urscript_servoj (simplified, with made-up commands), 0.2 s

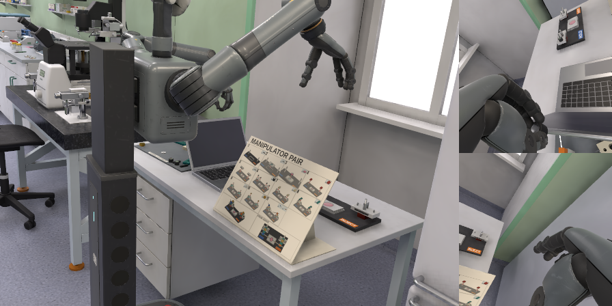R joints 109 142 -75 112 -73 89 -172, 337 -447 532, 0 0 -100, 98 -19 0, 96, tips 17 -13 122, 29 106 123, 6 107 125, -18 107 121. L joints 13 104 -19 102 128 -54 -47, 507 438 261, -1 1 -100, -68 74 2, 12, tips 17 -34 122, 25 -61 124, 6 -63 124, -14 -43 56. Torso joints 678. Base. Camera -471 -1392 715, 47 83 -31, 88 -47 7
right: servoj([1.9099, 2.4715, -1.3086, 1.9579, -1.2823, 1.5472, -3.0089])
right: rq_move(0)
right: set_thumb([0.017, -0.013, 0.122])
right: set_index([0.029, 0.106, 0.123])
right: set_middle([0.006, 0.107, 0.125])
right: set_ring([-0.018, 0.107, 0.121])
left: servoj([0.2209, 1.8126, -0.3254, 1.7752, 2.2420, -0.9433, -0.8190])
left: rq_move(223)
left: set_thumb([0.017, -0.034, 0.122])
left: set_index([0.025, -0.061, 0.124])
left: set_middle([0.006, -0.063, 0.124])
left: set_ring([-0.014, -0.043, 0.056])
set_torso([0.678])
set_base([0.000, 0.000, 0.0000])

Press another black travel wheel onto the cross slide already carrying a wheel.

right: servoj([1.9097, 2.4712, -1.3097, 1.9571, -1.2821, 1.5464, -3.0093])
right: set_index([0.029, 0.106, 0.124])
left: servoj([0.3841, 1.6719, -0.3722, 1.8686, 1.9826, -0.9612, -0.5146])
left: rq_move(255)
left: set_thumb([0.020, -0.057, 0.113])
left: set_index([0.024, -0.048, 0.119])
left: set_middle([0.006, -0.050, 0.118])
left: set_ring([-0.013, -0.042, 0.056])
set_base([0.000, 0.000, 0.0001])
